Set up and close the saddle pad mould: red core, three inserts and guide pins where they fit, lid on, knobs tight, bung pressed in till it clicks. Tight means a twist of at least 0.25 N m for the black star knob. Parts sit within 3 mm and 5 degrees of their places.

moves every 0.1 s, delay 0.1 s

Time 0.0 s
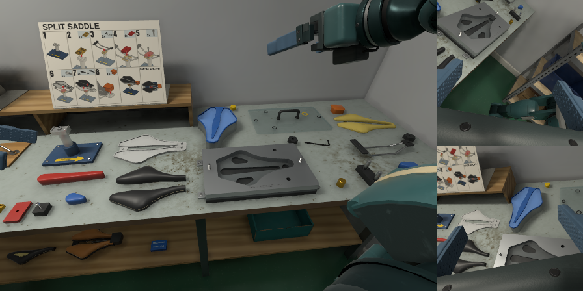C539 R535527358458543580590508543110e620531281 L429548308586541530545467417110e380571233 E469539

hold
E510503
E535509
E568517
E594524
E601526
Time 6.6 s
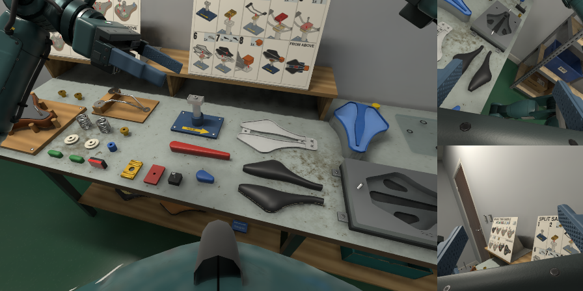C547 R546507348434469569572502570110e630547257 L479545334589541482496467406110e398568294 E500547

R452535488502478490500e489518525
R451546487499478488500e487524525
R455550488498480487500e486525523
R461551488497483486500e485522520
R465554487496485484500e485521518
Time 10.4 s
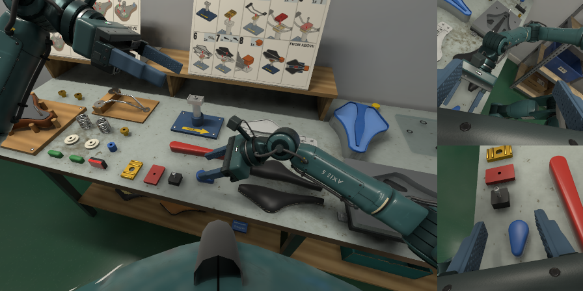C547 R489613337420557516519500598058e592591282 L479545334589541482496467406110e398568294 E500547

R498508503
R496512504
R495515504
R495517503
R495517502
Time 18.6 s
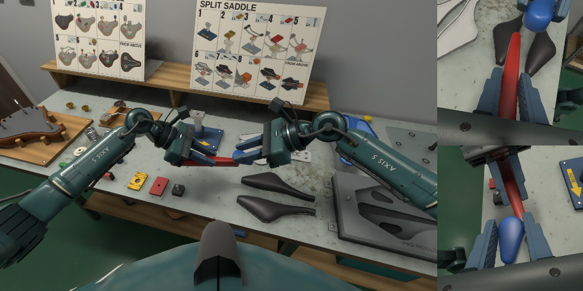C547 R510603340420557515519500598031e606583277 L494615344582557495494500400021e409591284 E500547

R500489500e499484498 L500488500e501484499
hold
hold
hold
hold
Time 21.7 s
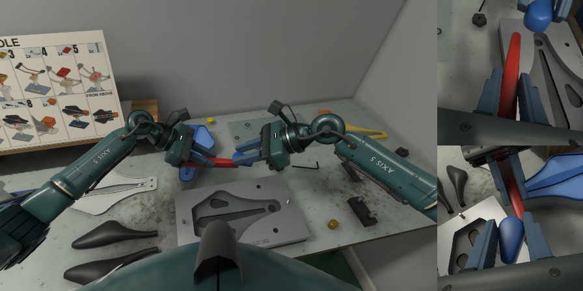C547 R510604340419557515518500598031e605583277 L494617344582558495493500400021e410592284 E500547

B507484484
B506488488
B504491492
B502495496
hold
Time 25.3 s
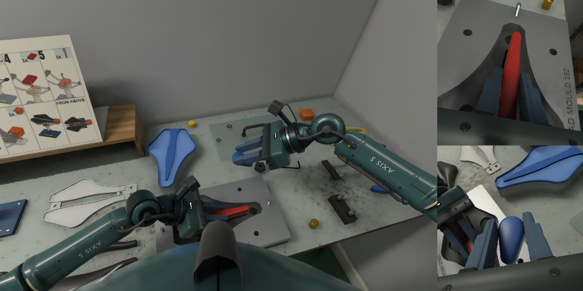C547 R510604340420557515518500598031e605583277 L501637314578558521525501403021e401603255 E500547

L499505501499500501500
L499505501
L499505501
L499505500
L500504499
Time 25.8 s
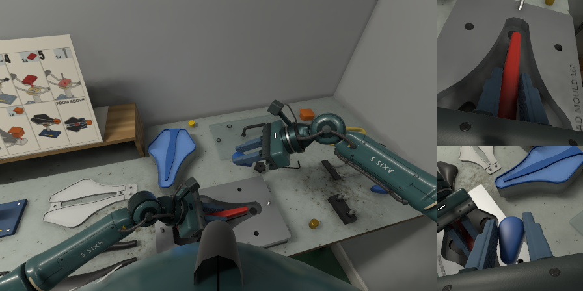C547 R510605340420557515518500598031e605583277 L501640315578559520525500403021e401603255 E500547

L500503500
L500503500
L500504500
L500504500
L500504500
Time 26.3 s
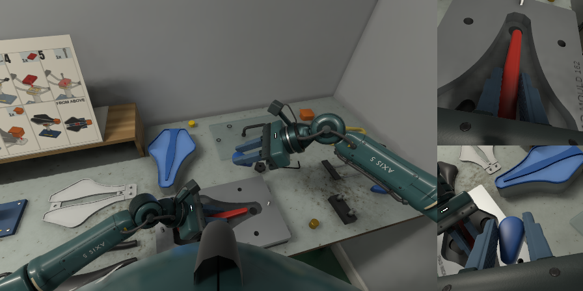C547 R510604340420557515518500598031e605583277 L501641315578559520525500403021e402603255 E500547

hold
L500500500
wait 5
L500500500500500500510
L500500500500500500505
hold
hold
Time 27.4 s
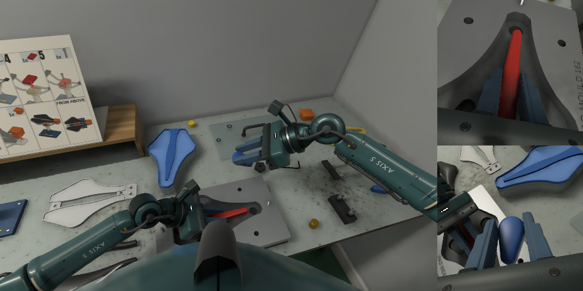C547 R510604340420557515518500598031e605583277 L501642315578559520525500403021e402603255 E500547

hold
hold
hold
hold
R495504492500495500500 L500490500
R490510484500490500500 L498480499
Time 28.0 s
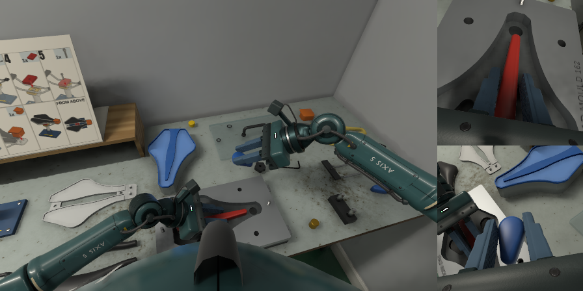C547 R510605339419557514518500598031e605584277 L501641315578559520525500403026e402603255 E500547

R485516475500484500500 L487475500
R481520467500480500500 L475475500
R476524460500475500500 L460479500
R474527456500472500500 L448484500
R474528455500471500500 L443487500
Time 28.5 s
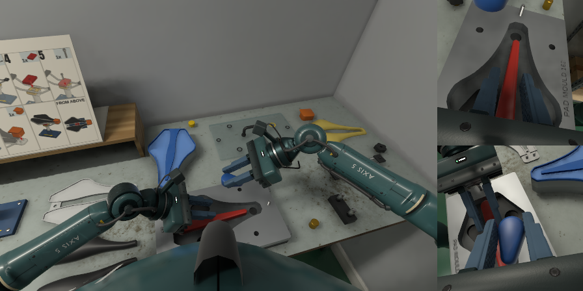C547 R500615323420557485481500598031e597589279 L487629315578559521526500403026e387593252 E500547

R475528455500472500500 L445488500
R478525459500474500500 L450489501
R481522465500477500500 L456490501
R486517474500482500500 L465492500
R490512481500488500500 L475495500
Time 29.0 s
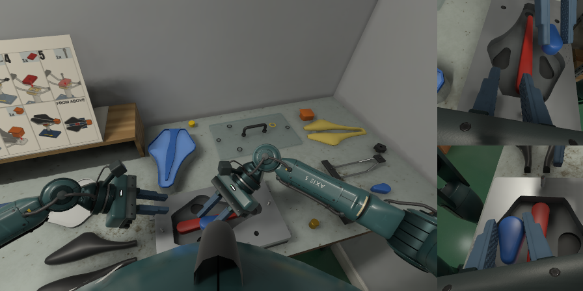C547 R488629301435557449438500579031e582595284 L461622315578559521525500403026e373575244 E500547

R495506490500494500500 L487497500
hold
R500500500
hold
R500501500
R501502500
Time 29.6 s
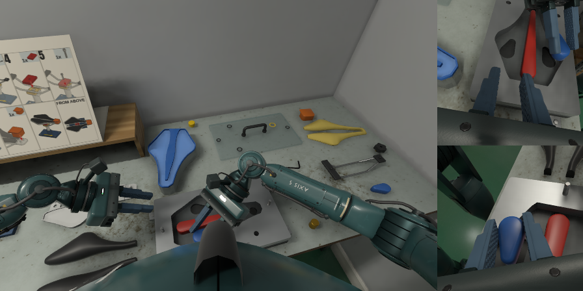C547 R486631297440557444432500573031e580595284 L456621315578559520525500403026e371573243 E500547

R501504501
R501505501
R501505500
R501505500501499500500
R501505501
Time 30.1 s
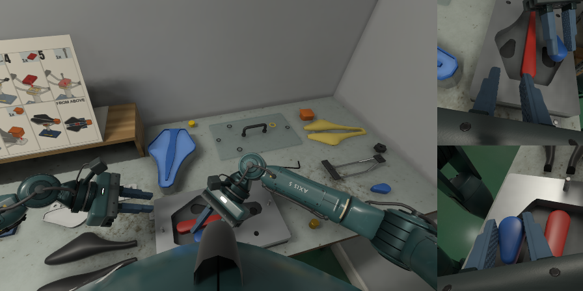C547 R486633297440557444432500573031e580596284 L456621315578559520525500403026e372573243 E500547

R501505501
R501505501
R501505500
R501505500
R501505500500500499500
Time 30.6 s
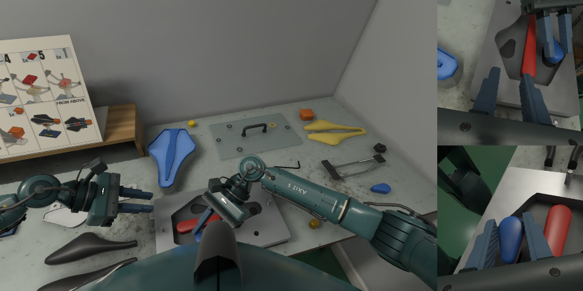C547 R487636298440557444431500573031e580596284 L456621315578559520525500403026e372573243 E500547

R501505501
R501505501
R500505500
R500505500
R500505500
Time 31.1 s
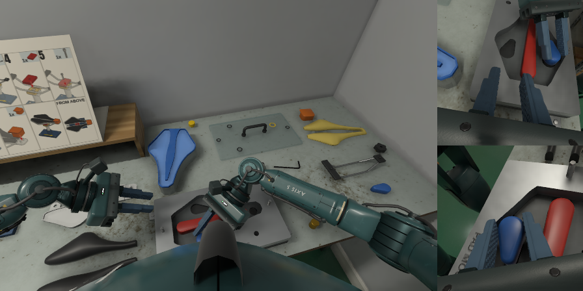C547 R487639298441558444431500573031e579597283 L456621315578559520525500403026e371573243 E500547

R500504500
R500504500
R500504500
R500505500
hold
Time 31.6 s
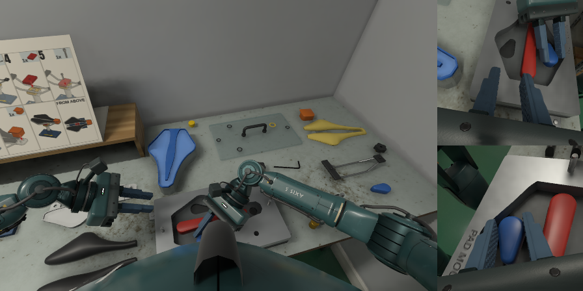C547 R487642298441558444431500573031e578597283 L456621315578559520525500403026e372573243 E500547

hold
hold
R500500500500500500510
R500500500500500500506
hold
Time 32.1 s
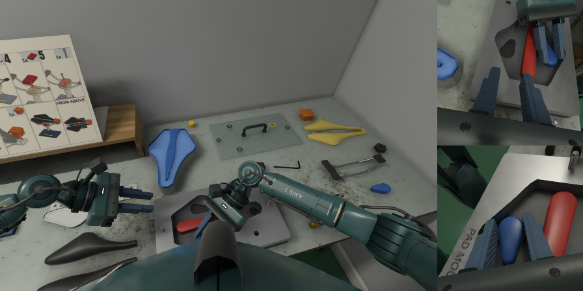C547 R487642298441558444431500573037e578597283 L456621314578559520525500403026e372573243 E500547

L500500500
hold
hold
R501490499
R503479500500501500500
R512472511501507499500
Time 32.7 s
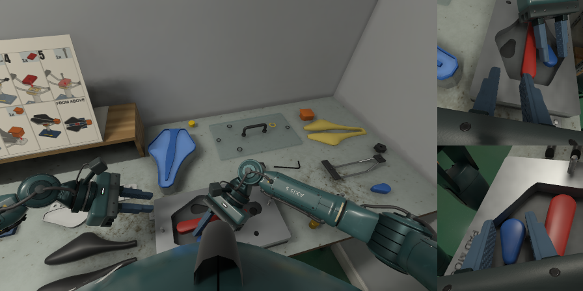C547 R488638298440558444432500573037e580596284 L456621315578559520525500403026e372573243 E500547

R523471522502513497540
R535474532503520495540
R543479538503525494540
R549485540502527494533
R552489539501528494500
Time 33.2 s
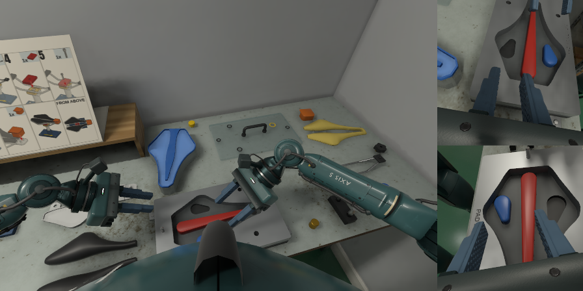C547 R507625315430566472464501593067e600587279 L456621315578559520525500403026e371573243 E500547

R555493537501529493500
R557496534501529492500
R558499532500529492500
R560501531499529492500
R562502527498529492500
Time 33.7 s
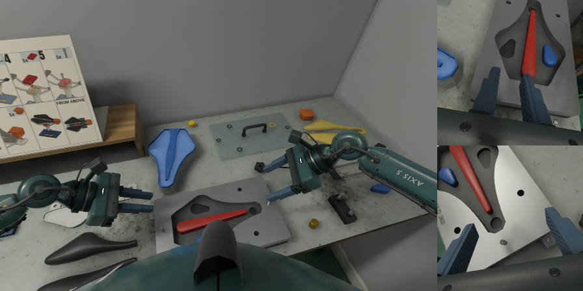C547 R538623333436576510518502598082e617576267 L456621315578559520525500403026e372573243 E500547

R564502524497530493500
R565503519497530493500
R566504516496529493500
R567506513495529494500
R568507510494529494500
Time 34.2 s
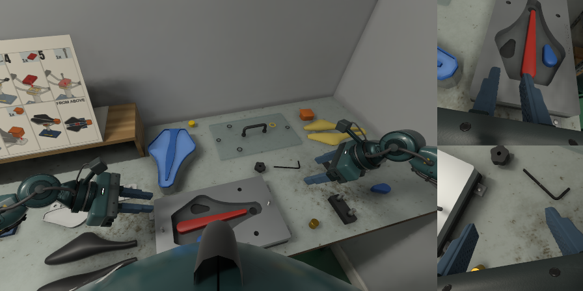C547 R574625343459584535568503574082e626564257 L456621315578559520525500403026e372573243 E500547

R567507508494529494500
R567508506494529495500
R567510504494529495500
R566513502494528496500
R560515499494525497500
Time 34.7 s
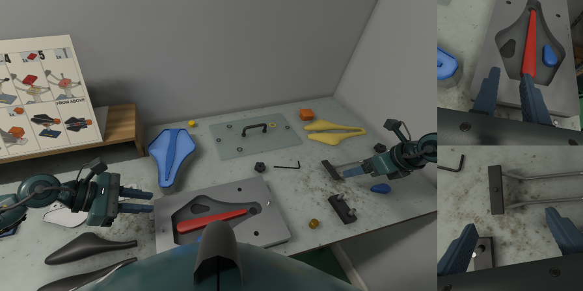C547 R610630346487591539596502528082e629559253 L456621315578559520525500403026e372573243 E500547

R553517498494522497500
R540515497495517498500
R528512497497512499500
R515506498499506499500
hold
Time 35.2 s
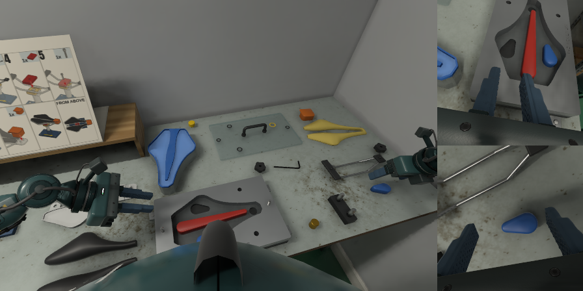C547 R630636344499594534600500500082e628561254 L456621315578559520525500403026e371573243 E500547

R500500500
hold
R499501500
R500506500
R500512500
R501518499
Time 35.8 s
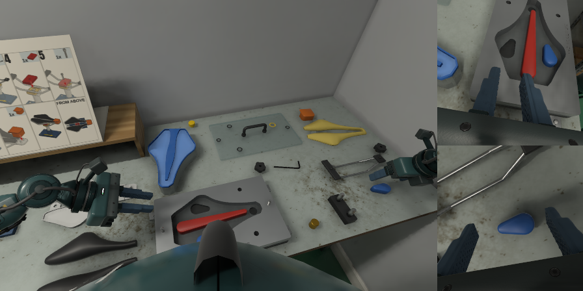C547 R630639344500594534600500501082e628562254 L456621315578559520525500403026e372573243 E500547

R502520499
R502519499
R501514499
R500508500
hold
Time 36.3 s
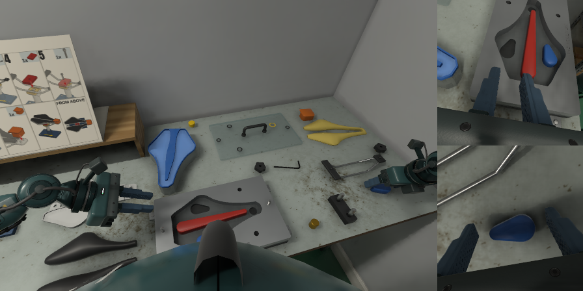C547 R630647344500594534600500501082e626567256 L456621315578559520525500403026e372573243 E500547

hold
R501499500500500500460
R501499500500500500460
R500500500500500500460
R500500500500500500460
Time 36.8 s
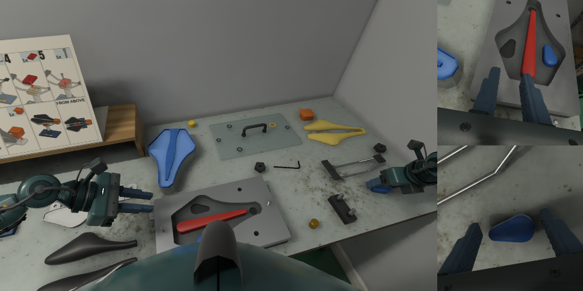C547 R631647344500594534600500501062e626567256 L456621315578559520525500403026e372573243 E500547

R500500500500500500460
R500500500500500500460
R500500500500500500490
R500500500500500500490
R500500500500500500490
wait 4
R499489500500499500500
R495478499500497500500
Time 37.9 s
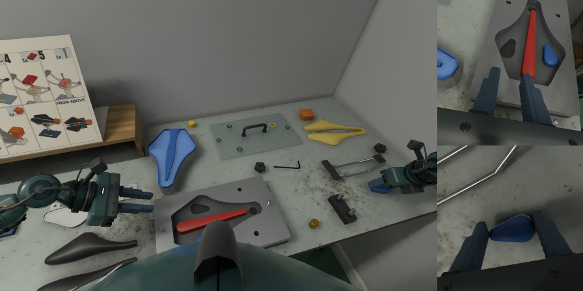C547 R630646344500594534600500501055e626566255 L456621315578559520525500403026e371573243 E500547

R482469498500489500500
R467467496500481500500
R454467494500473500500
R445469492500467501500
R439474491500464501500
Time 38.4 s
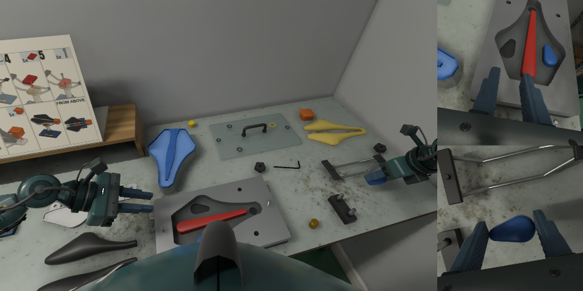C547 R612629342487594532592500539055e630558252 L456621315578559520525500403026e372573243 E500547

R436480490500462500500
R434487489500460500500
R434491489500460500500
R434495489499460501500
R435498489499461501500
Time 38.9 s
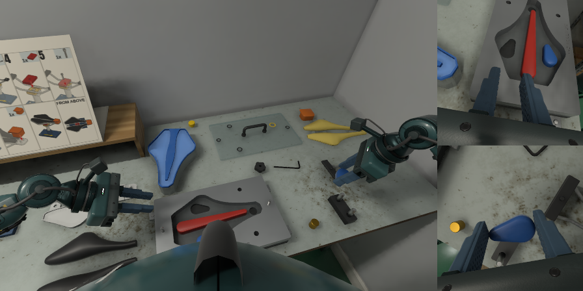C547 R577622336469594515543500590055e625564260 L456621315578559520525500403026e372573243 E500547

R435500488500460500500
R436500488501460500500
R436501488500460500500
R437502488500461500500
R438503489500461501500
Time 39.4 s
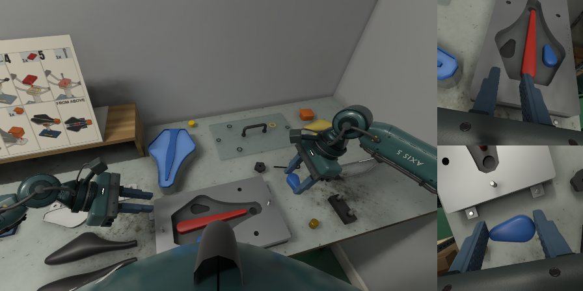C547 R542623330468594490470500595055e610575279 L456621315578559520525500403026e372573243 E500547

R439504489500461501500
R439505489500461500500
R439506490501461500500
R440508490501461501500
R441511490500462501500
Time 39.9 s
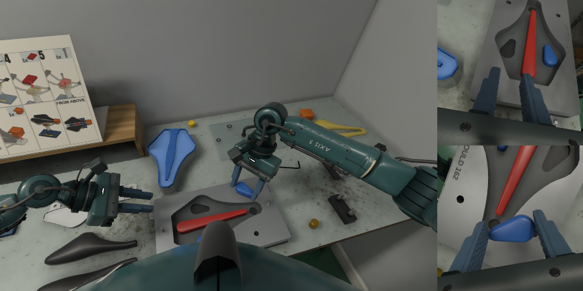C547 R509626324483594470413500550055e581579298 L456621315578559520525500403026e372573243 E500547

R446514492500465500500
R453516493501469500500
R464514495501476501500
R475511497501484501500
R487506498501492501500
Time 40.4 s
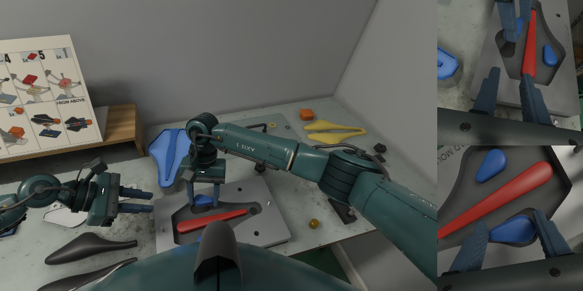C547 R486633321500594465400500501055e553577304 L456621315578559520525500403026e372573243 E500547

R496502499500497500500
hold
hold
R500500500
R500502500
R500504500
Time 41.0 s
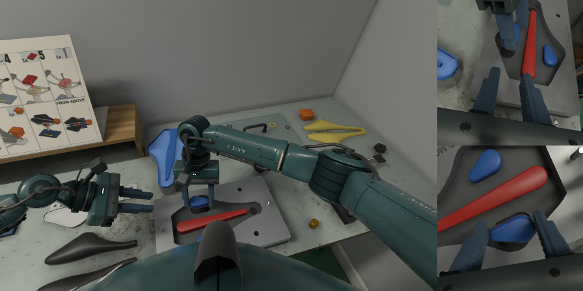C547 R485634320500594465400500499055e551577304 L456621315578559520525500403026e372573243 E500547

R500505500
R500505500
R500505500
R500505500
R500505499
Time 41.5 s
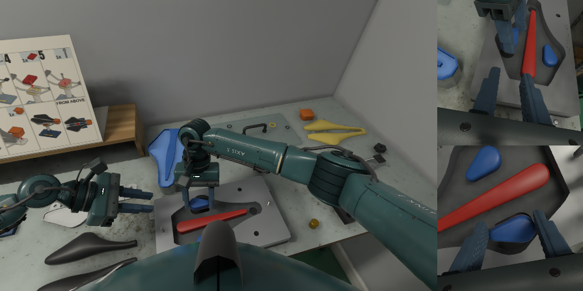C547 R485637320500594465400500499055e551578304 L456621315578559520525500403026e372573243 E500547

R500505499
R500505500
R500505500
R500505500
R500505500
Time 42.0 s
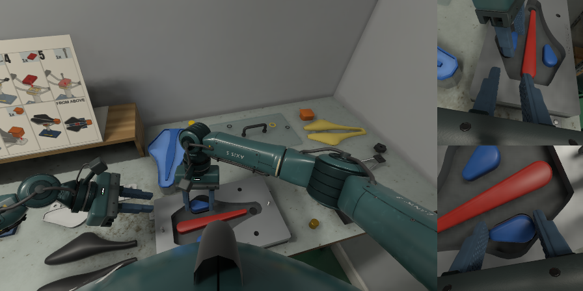C547 R485640320501594465400500499055e550579303 L456621315578559520525500403026e372573243 E500547

R500504500
R500503500
R500504500500499500500
R500504500
R500503500
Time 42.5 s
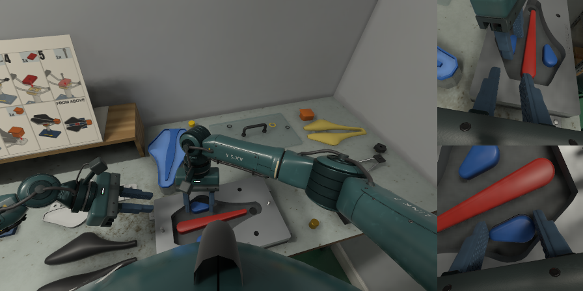C547 R485642320501594465400500498055e550580303 L456621315578559520525500403026e372573243 E500547

R500501500
hold
hold
R500500500500500500510
R500500500500500500506
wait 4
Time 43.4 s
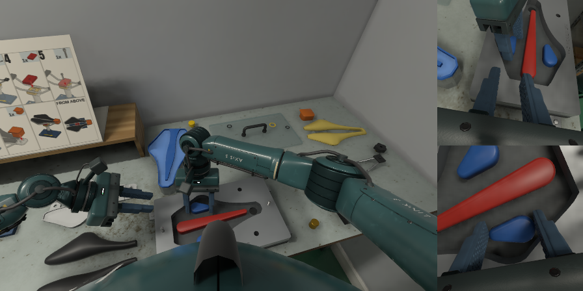C547 R485643320501594465400500498060e550580303 L456621315578559520525500403026e372573243 E500547

hold
hold
R500489500 L501491506500495500500
R503478501500502500500 L502481512500491500500
R515474505498508501500 L502471519501487500500
R530476509496515501487 L503463525501483499500
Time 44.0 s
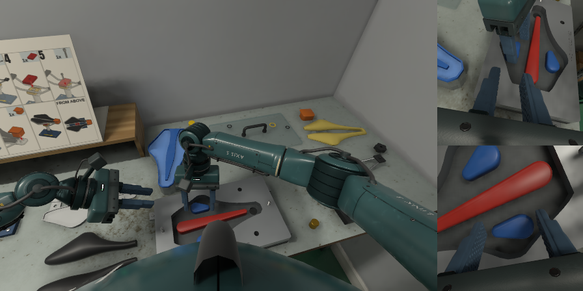C547 R486636320500594465400500500061e554578304 L456616318576559527534500406026e370570244 E500547

R545482512493522502500 L504454529500479499500
R553487515492526503500e554505489 L504450531500477499500
R557490516492528503500 L503452530500477499500
R556490517492528503500 L503458527500480499500
R556489518492528504500 L502467521500484499500
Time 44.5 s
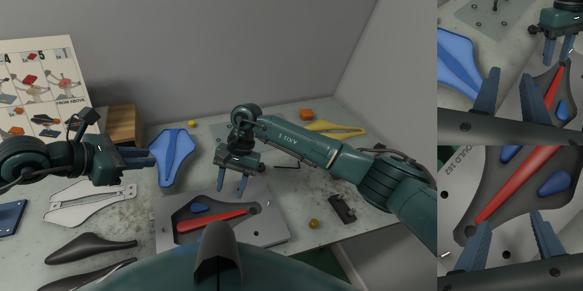C547 R512628328478589459410498544048e582578298 L458592334560558555567501426026e372571253 E500547

R556489518493528505500 L501476515500488499500
R556489519494529505500 L500487508
R556488519494528506500 L500496503500498500500
R555488520495528507500
R556488521496528507500
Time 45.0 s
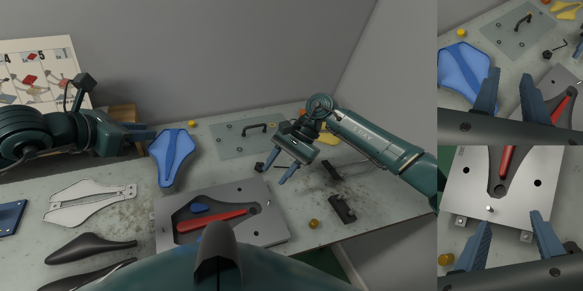C547 R543621338449580468445498584048e604575286 L458583339552558563577500436026e375574258 E500547

R557488522496528507500
R557487522497528508500
R557488522498529508500
R558488523500529508500
R559488523500528508500
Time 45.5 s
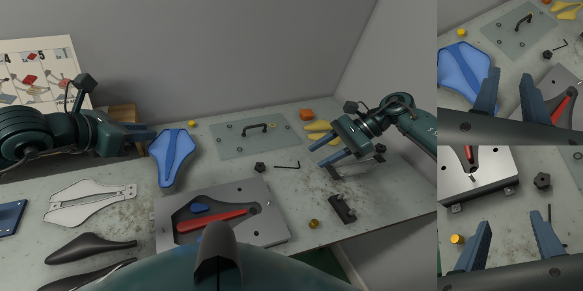C547 R574615350428570498496498600048e616571275 L458583339552558563577500436026e375574258 E500547

R559487523501528508500
R554489521501526507500
R548490519501523506500
R538492515501518505500
R528494511501513503500
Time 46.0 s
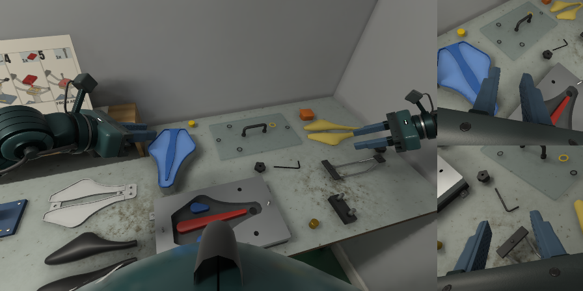C547 R602608361427559534542500591048e619568271 L458583339552558563577500436026e375574258 E500547

R515497506501507502500
hold
hold
hold
hold
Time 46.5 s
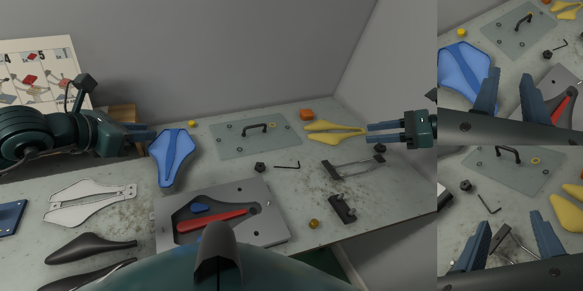C547 R608607363429557541550500587048e619568271 L458583339552558563577500436026e375574258 E500547

hold
B499502499
B498506497
B496511494
B494515492
B492519490
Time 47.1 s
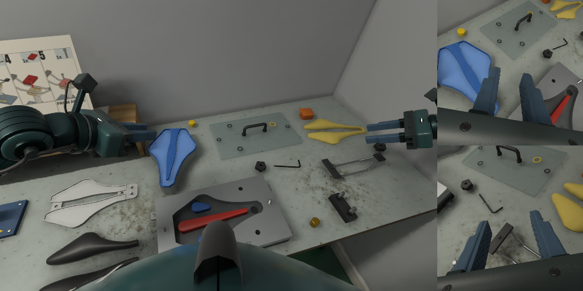C547 R608608363429557541550500587048e618568270 L458583339552558563577500436026e374574258 E500547

B491523489
B490526487
B489529485
B488532483
B487534482
